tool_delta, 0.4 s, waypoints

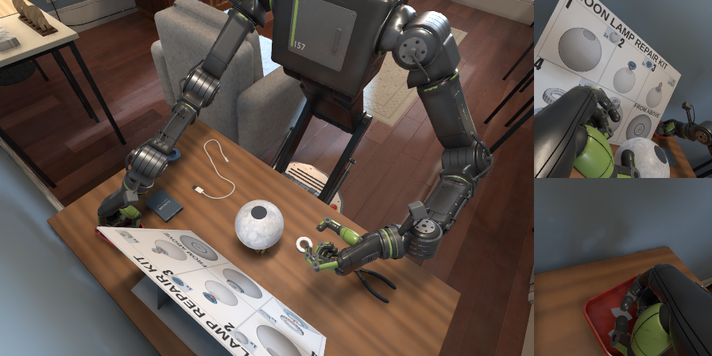R -343 684 317, 4 93 -36, -100 1 -9, 2, tips 17 34 106, 19 57 108, 6 45 62, -10 42 56, -22 42 51. L 112 529 244, -84 21 50, 52 1 86, 25, tips 16 -19 106, 16 -74 108, 6 -44 74, -10 -40 66, -22 -39 60. Base. Camera 699, 4 80 60, 100 -5 0

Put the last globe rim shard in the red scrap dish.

R495500512500500500498t501504498i501495497m500499501r500500500l501499501 L500500500500500500501t500500500i500499500m500500499r500500499l500500500 B500500500
